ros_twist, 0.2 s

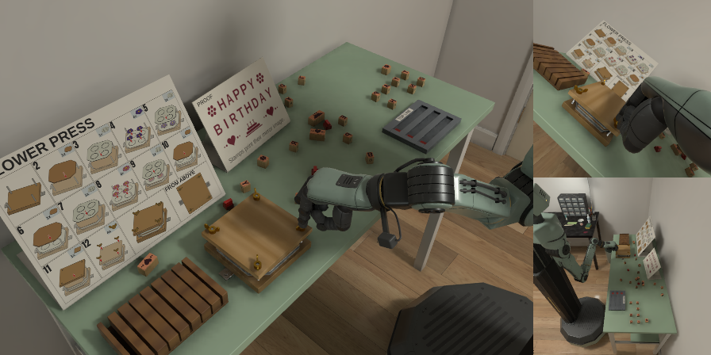R 296 499 96, 31 18 -93, 84 40 36, 0, tips 28 53 96, 22 63 151, 8 53 89, -13 48 80. Base. Camera -181 921 823, 60 -41 -69, -57 -82 -1

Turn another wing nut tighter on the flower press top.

twist: {linear: {x: 0.022, y: -0.008, z: 0.003}, angular: {x: 0.00, y: 0.00, z: 0.58}}
gripper: {position: 0.000}
thumb: {thumb_x: 0.000, thumb_y: 0.000, thumb_z: 0.000}
index: {index_x: 0.002, index_y: -0.018, index_z: -0.004}
middle: {middle_x: 0.000, middle_y: 0.000, middle_z: 0.000}
ring: {ring_x: 0.000, ring_y: 0.000, ring_z: 0.000}
cmd_vel: {linear: {x: 0.000, y: 0.000}, angular: {z: 0.00}}
